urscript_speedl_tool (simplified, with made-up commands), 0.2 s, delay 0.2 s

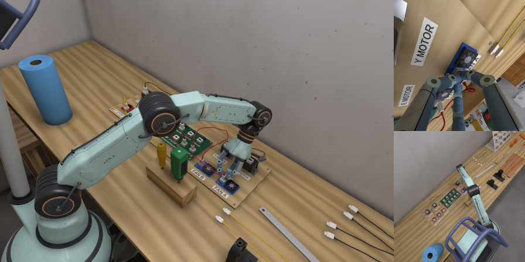R 138 778 594, -37 84 -40, -58 -54 -61, 2, tips 0 -4 144, 10 3 145, -12 3 145. Base. Camera 1679, 3 69 73, 100 -4 0

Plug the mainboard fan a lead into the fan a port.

speedl(in_tool([0.000, 0.003, -0.004, 0.00, 0.00, 0.00]), a=5)
rq_move(241)
set_thumb([0.000, -0.028, 0.005])
set_index([0.048, 0.023, 0.015])
set_middle([-0.048, 0.017, 0.016])
set_base([0.000, 0.000, 0.00])
